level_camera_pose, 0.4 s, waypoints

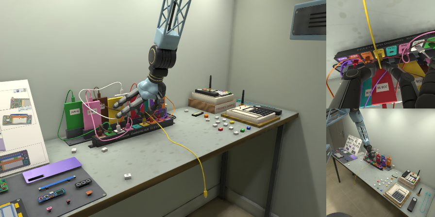R -80 321 996, -28 90 34, -90 -12 -42, 1, tips 0 -12 175, 30 126 156, 0 12 178, -30 126 156. Base. Camera 1231, 0 29 96, 100 0 0
R480580499472590534410488458001t500500500i500500500m500500500r500500500 B500500500

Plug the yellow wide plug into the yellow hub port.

R480582499473590534410489458000t500503499m500495498
